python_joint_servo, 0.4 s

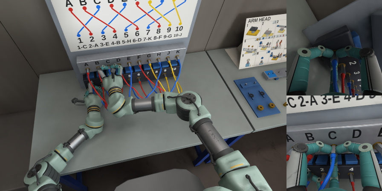R joints 81 1 -101 76 18 -88 -107, 725 75 1044, 100 4 -3, 1 -82 -58, 9, tips 0 -14 129, 11 6 130, -11 6 131. L joints 50 31 -70 85 -18 -55 -67, 730 176 919, 100 -4 -6, 7 9 99, 9, tips 0 13 131, 10 -5 131, -11 -6 131. Torso joints 354. Base. Camera 95 76 1698, 55 -16 -82, -23 -97 3
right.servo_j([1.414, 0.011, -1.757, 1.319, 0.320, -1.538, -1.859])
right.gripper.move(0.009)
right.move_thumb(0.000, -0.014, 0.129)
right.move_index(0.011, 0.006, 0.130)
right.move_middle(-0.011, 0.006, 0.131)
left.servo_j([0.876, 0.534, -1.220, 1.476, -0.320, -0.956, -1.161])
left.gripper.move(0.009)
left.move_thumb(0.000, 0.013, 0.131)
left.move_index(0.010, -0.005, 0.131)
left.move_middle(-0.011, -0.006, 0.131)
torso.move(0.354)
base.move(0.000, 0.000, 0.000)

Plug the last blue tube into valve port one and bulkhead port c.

right.servo_j([1.406, 0.018, -1.741, 1.357, 0.328, -1.585, -1.857])
right.gripper.move(0.000)
right.move_thumb(0.000, -0.004, 0.123)
right.move_index(-0.006, -0.003, 0.118)
right.move_middle(0.006, -0.004, 0.118)
left.servo_j([0.892, 0.520, -1.222, 1.440, -0.321, -0.935, -1.161])
left.gripper.move(0.000)
left.move_thumb(0.000, 0.002, 0.125)
left.move_index(-0.006, 0.004, 0.119)
left.move_middle(0.005, 0.003, 0.120)
